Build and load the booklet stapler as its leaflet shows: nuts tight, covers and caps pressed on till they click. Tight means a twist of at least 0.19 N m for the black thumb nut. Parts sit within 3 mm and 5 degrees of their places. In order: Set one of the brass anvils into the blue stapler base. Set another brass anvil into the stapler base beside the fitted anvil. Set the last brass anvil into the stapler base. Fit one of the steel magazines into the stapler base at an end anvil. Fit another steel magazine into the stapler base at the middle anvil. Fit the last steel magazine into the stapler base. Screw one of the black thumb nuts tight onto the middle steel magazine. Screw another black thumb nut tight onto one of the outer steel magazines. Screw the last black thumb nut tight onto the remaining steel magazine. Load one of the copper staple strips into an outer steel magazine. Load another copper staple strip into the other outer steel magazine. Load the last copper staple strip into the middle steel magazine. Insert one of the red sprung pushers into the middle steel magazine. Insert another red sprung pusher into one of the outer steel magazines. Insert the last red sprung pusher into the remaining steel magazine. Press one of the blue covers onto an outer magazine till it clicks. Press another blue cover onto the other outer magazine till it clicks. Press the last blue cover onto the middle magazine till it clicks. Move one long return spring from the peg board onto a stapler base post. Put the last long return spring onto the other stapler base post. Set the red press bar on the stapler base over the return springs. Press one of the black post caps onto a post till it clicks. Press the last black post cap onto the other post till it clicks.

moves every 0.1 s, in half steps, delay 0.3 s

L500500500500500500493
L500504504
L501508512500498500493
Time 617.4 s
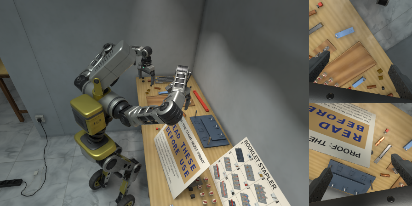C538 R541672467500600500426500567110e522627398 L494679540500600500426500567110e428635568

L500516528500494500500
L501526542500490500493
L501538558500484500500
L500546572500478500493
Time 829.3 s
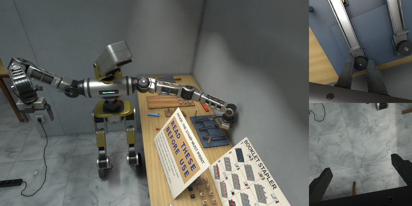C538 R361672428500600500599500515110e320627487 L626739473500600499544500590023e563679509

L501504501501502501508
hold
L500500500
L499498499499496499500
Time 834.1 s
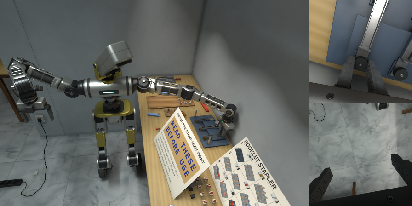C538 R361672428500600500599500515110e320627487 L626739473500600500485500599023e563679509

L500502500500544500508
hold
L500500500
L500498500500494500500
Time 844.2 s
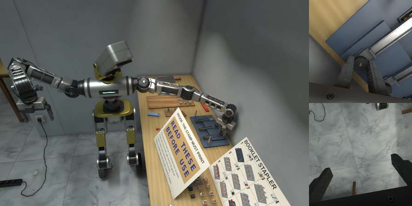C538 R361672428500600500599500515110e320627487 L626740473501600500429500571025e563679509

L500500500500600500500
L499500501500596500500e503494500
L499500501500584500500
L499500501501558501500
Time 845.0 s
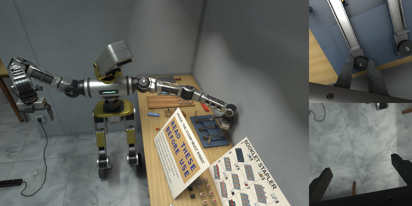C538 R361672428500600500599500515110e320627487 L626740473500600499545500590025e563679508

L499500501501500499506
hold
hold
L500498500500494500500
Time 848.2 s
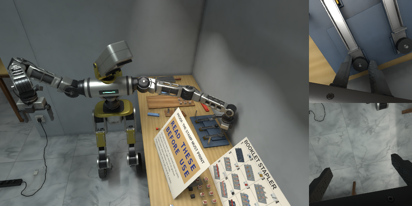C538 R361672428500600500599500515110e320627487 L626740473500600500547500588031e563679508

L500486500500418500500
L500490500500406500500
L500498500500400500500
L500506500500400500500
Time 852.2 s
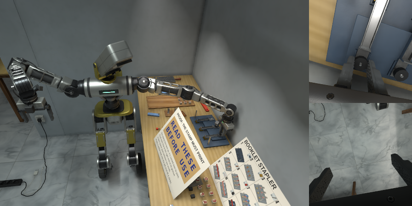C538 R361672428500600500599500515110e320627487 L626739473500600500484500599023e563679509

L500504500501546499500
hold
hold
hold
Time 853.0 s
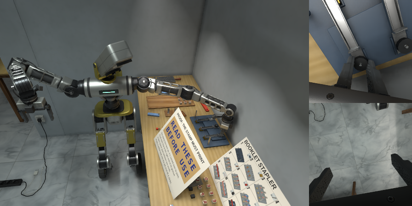C538 R361672428500600500599500515110e320627487 L626739473501600500546500589023e563679509

L500494500499484499500
L500488500500454500500
L499486501500428500500
L500488500500412500500
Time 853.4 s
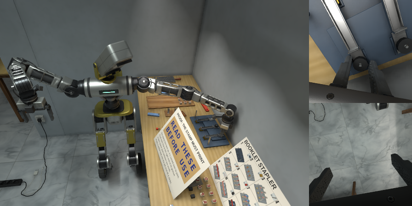C538 R361672428500600500599500515110e320627487 L626740473500600500545500589031e563680508

L501494501500402500500e500490503
L499504499500398500500
L500510500500406500500
L500516500500418500500
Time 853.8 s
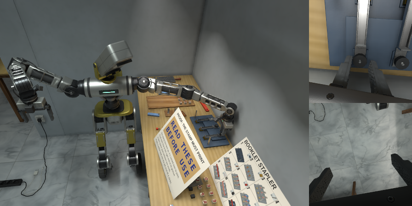C538 R361672428500600500599500515110e320627487 L626737473500600500490500599031e563679509

L500514500499442499493
L500506500499472499500
L501502501500494500493
hold
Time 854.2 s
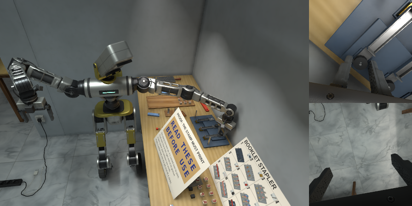C538 R361672428500600500599500515110e320627487 L626740473500600500430500572031e563679509

L500500500500518500500
L500500500500546500500
L501500501500572500500
L501502501500590500500
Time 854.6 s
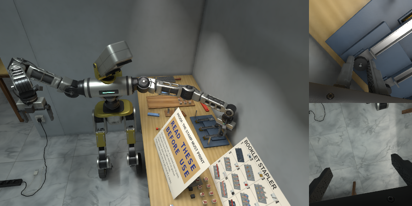C538 R361672428500600500599500515110e320627487 L626740473501600500427501568025e563679509

L501502501500598500500
L501502501501600499500
L501502501501594499500
L501502501503584500500
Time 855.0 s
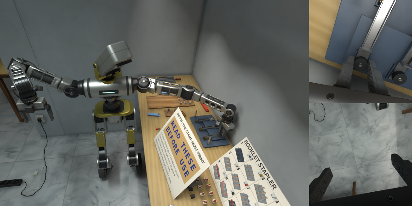C538 R361672428500600500599500515110e320627487 L626740473500600500476501597025e563679509

L501502501503560500510
L501500501500526500506
L500500500500506500500
hold
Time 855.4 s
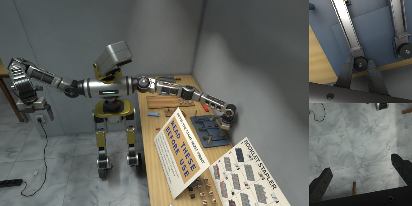C538 R361672428500600500599500515110e320627487 L626740473500600500541500591026e563679509

L499496499500484500500
L499488499500454500500
L500486500500426500500
L500488500500410500500
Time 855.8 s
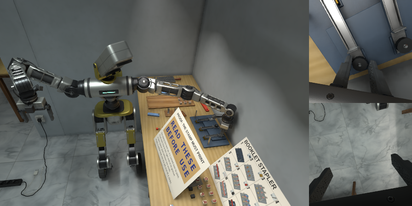C538 R361672428500600500599500515110e320627487 L626740473500600500546500589031e563679509

L500494500500402500500
L500502500500400500500
L500510500500406500500
L500516500500416500500e500498497
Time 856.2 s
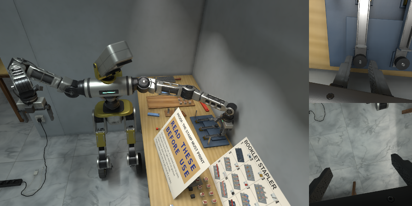C538 R361672428500600500599500515110e320627487 L626737473500600500490500599031e564679509

L500514500500440500493
L501506499499474499500
L500502500
L500502500500500500493
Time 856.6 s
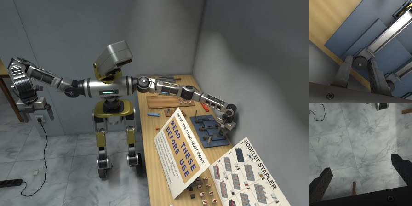C538 R361672428500600500599500515110e320627487 L626739473500600501430500572031e563679509

hold
hold
L500502500500518500500
L500502500500546500500
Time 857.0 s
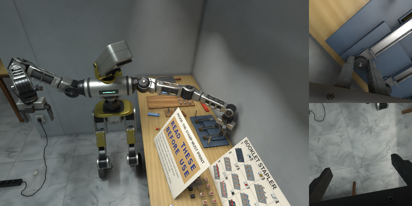C538 R361672428500600500599500515110e320627487 L626740473501600500426501567024e563679509

L500502500500572500500
L500502500500590500500
L500502500500600500500
L500502500500602500500
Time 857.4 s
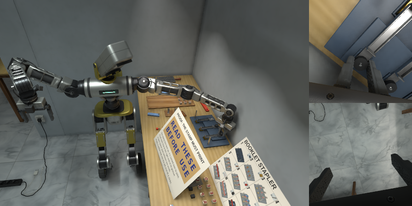C538 R361672428500600500599500515110e320627487 L626740473501600500443501582024e563679509

L500502500500594500500
L499502501501582499500
L499502501501560499510
L499502501501528501507
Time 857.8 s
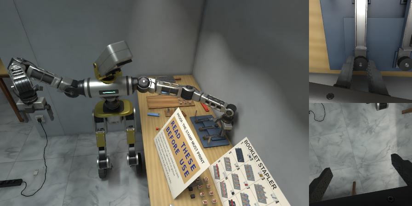C538 R361672428500600500599500515110e320627487 L626740473500600499514501599024e563679509

hold
hold
L500494500500482500500
L500488500500454500500
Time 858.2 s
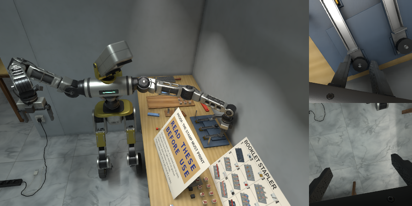C538 R361672428500600500599500515110e320627487 L626740473500600500547500588031e563679509

L500484500500428500500
L500486500500410500500
L500494500500402500500
L500504500500400500500
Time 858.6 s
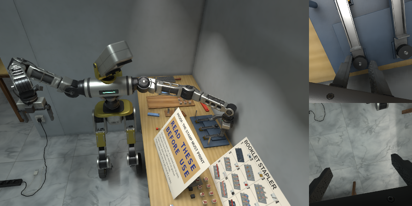C538 R361672428500600500599500515110e320627487 L626738473500600500525500597031e563679509

L500512500500406500500
L501516499500416500500
L501514499499440499493
L500506500499474499500
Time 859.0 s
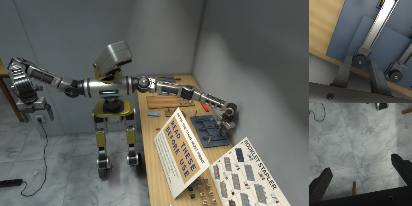C538 R361672428500600500599500515110e320627487 L626738473500600500454500589031e563679509

L500500503500494500493
hold
L501500501500518500500
L501500501500548500493
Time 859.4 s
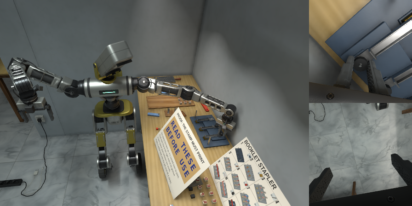C538 R361672428500600500599500515110e320627487 L626740473501600500426501567024e563680509

L501500501500572500504e501492499
L501500501500590500500
L501500501501598499500
L501500501501600499500
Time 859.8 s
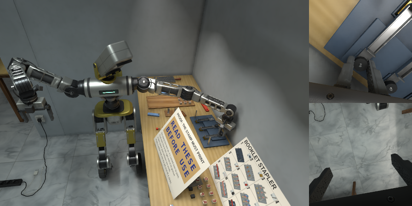C538 R361672428500600500599500515110e320627487 L626740473500600500444500583024e563680509

L501500501500594500500
L501500501500582500500
L501500501501558499500
L501500501501528499500
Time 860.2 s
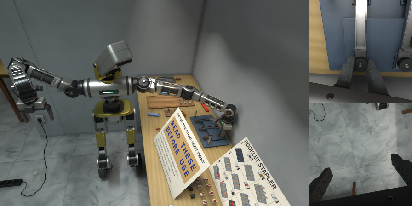C538 R361672428500600500599500515110e320627487 L626740473500600500514500599024e563679509

hold
hold
L501500501500498500510
L501500501500498500507
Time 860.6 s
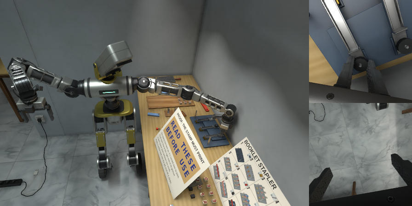C538 R361672428500600500599500515110e320627487 L626740473500600500548500588024e563679509

L499500499500494500500
L499492499500470500500
L500484500500440500500
L500486500500418500500
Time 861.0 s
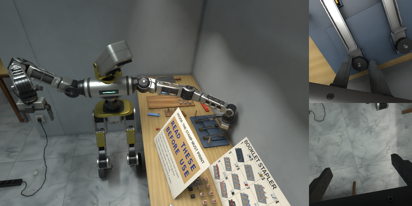C538 R361672428500600500599500515110e320627487 L626740473500600500547500589031e563679509

L501490499500404500500
L500498500500400500500
L499508499500402500500
L500514500500412500500
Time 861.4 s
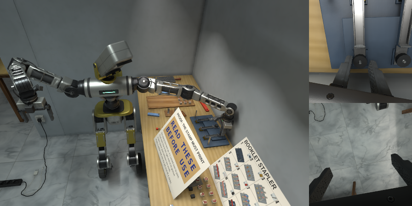C538 R361672428500600500599500515110e320627487 L626737473500600500499500600031e564678509

L500516500500426500493
L500510500500456500500
hold
L500502500500498500493
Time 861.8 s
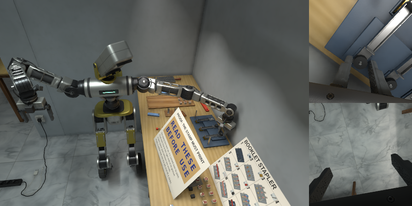C538 R361672428500600500599500515110e320627487 L626739473500600500435500576031e563679509

hold
hold
L500502500500506500500
L500502500500532500500
L500502500500562500500
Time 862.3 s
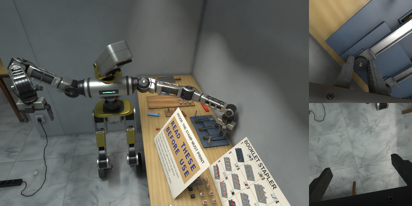C538 R361672428500600500599500515110e320627487 L626740473500600500425500566025e563680508

L500502500500584500500
L500502500500596500500e501494501
L500502500500600500500
L500502500500600500500
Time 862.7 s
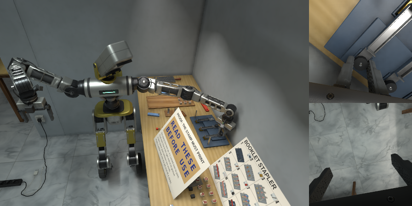C538 R361672428500600500599500515110e320627487 L626740473500600500443500582025e563680509

L500502500500590500500
L499502501500574500510
L499502501500542500506
L501500501500508500500
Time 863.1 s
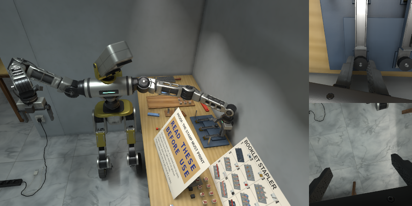C538 R361672428500600500599500515110e320627487 L626740473500600500514500599025e563679509

L501492499500470500500
L501486499500440500500
L500484500500418500500
L500490500500404500500
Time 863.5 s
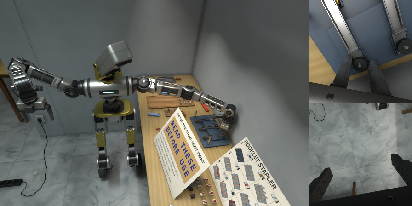C538 R361672428500600500599500515110e320627487 L626740473500600500546500589031e563679509

L500498500500400500500
L500508500500402500500
L500514500500412500500
L500516500500426500493
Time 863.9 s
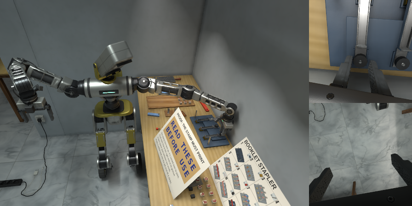C538 R361672428500600500599500515110e320627487 L626737473500600500489500599031e563679509

L500510500500456500500
L500504500499486499493
hold
L500502500500506500500
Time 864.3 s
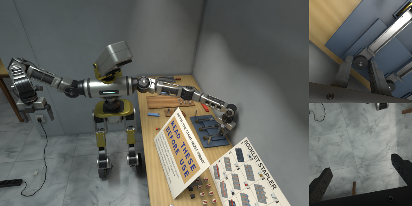C538 R361672428500600500599500515110e320627487 L626740473500600500430500571024e563680508

L500502500500532500500
L500502500500562500500
L500502500500584500500
L500502500500596500500e501492499
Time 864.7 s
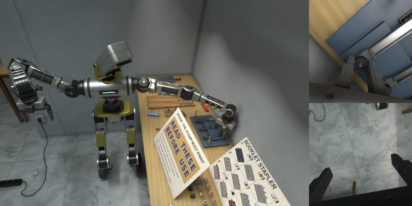C538 R361672428500600500599500515110e320627487 L626740473501600500426501568023e563680509

L500502500501600499500
L500502500503600500500
L500502500501592501500
L500502500500576500510
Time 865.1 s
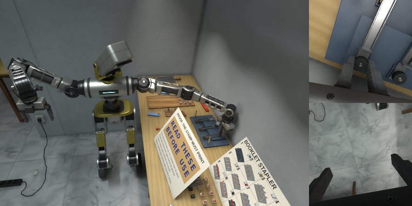C538 R361672428500600500599500515110e320627487 L626740473500600499476501597023e563679509

L499502501500546500506
L500500503500518500500
L500500500
L501498499500496500500
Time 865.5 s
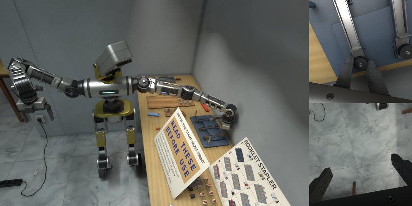C538 R361672428500600500599500515110e320627487 L626740473500600500540500592034e563679509

L501492499500468500500
L500486500500440500500
L499484501500418500500
L500490500500404500500
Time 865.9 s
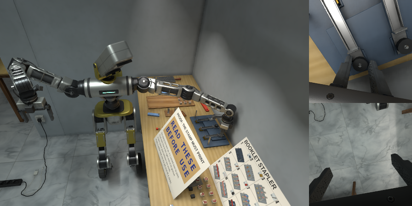C538 R361672428500600500599500515110e320627487 L626740473500600500546500589031e563679508

L500500500500400500500
L500506500500402500500
L500512500500412500500
L500516500500426500493
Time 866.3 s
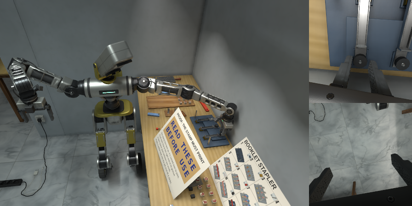C538 R361672428500600500599500515110e320627487 L626737473500600500489500599031e564678509

L500512500500456500500
hold
hold
L500500500500500500493
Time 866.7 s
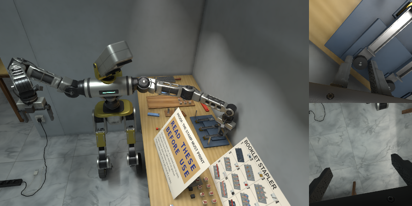C538 R361672428500600500599500515110e320627487 L626740473500600500430500571031e563679509

hold
L500500500500506500493
L500500500500536500504
L500500500500568500500
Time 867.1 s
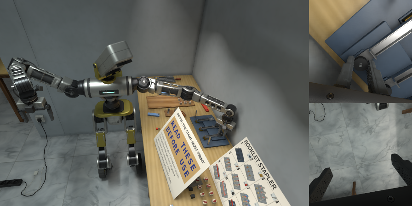C538 R361672428500600500599500515110e320627487 L626740473500600500426500567024e563680508

L500500500500592500500
L500500500500608500500
L500500500500604500504
L499500501500586500500
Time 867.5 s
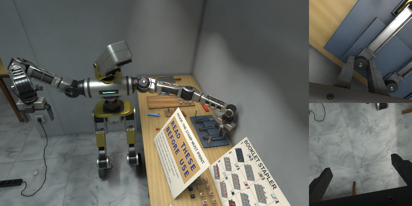C538 R361672428500600500599500515110e320627487 L626740473500600500445500583025e563680508

L499500501500550500504
hold
hold
L500500500500502500504
